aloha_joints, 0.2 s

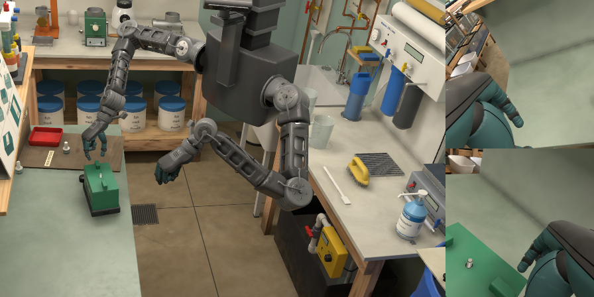R joints 23 86 -57 126 28 -39 80, 436 -327 165, 4 21 -98, 99 -14 1, 24, tips 15 19 124, 15 75 125, 6 43 74, -10 40 66. L joints 35 38 -39 130 38 -90 47, 459 97 310, -5 -14 -99, -97 24 1, 16, tips 15 -25 124, 15 -69 126, 6 -44 74, -10 -40 66. Torso joints 630. Base. Camera 1422 1078 1342, -66 -52 -54, -68 73 12
[0.602, 0.658, -0.682, 2.265, 0.665, -1.575, 0.822, 0.17, 0.015, -0.025, 0.124, 0.015, -0.069, 0.126, 0.006, -0.044, 0.074, -0.010, -0.040, 0.066, 0.410, 1.493, -0.990, 2.203, 0.496, -0.683, 1.394, 0.25, 0.015, 0.019, 0.124, 0.015, 0.075, 0.125, 0.006, 0.043, 0.074, -0.010, 0.040, 0.066, 0.630, 0.000, 0.000, 0.000]

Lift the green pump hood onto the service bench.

[0.616, 0.552, -0.777, 2.188, 0.581, -1.538, 0.827, 0.17, 0.015, -0.025, 0.124, 0.016, -0.068, 0.125, 0.006, -0.044, 0.075, -0.010, -0.040, 0.067, 0.397, 1.427, -0.966, 2.264, 0.395, -0.931, 1.678, 0.25, 0.015, 0.019, 0.124, 0.015, 0.074, 0.125, 0.006, 0.044, 0.074, -0.010, 0.040, 0.066, 0.630, 0.000, 0.000, 0.000]
